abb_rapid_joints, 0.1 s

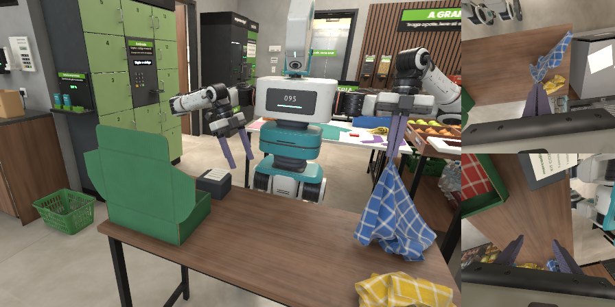R joints 77 49 -64 118 96 -83 4, 409 -99 204, 6 43 -90, -90 42 14, 77. L joints 99 77 -64 121 100 -108 46, 384 353 307, 26 0 -97, -2 100 -1, 2. Torso joints 402. Base. Camera 1186 205 558, -85 -38 -36, -42 91 2
T_ROB_R: MoveAbsJ [76.7,49.1,-64.2,117.9,96.2,-83.1,4.3], vmax, fine, tool0;
T_ROB_R: g_MoveTo 77.0;
T_ROB_L: MoveAbsJ [98.8,77.1,-63.7,120.7,99.5,-108.1,46.0], vmax, fine, tool0;
T_ROB_L: g_MoveTo 2.0;
Set_torso [402.3];
Set_base [0.0,0.0,0.0];

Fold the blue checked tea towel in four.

T_ROB_R: MoveAbsJ [74.4,51.4,-63.0,118.6,96.9,-80.2,-0.2], vmax, fine, tool0;
T_ROB_L: MoveAbsJ [101.6,73.2,-61.2,120.5,100.5,-109.7,50.5], vmax, fine, tool0;
T_ROB_L: g_MoveTo 3.6;
Set_base [-0.2,0.0,0.0];
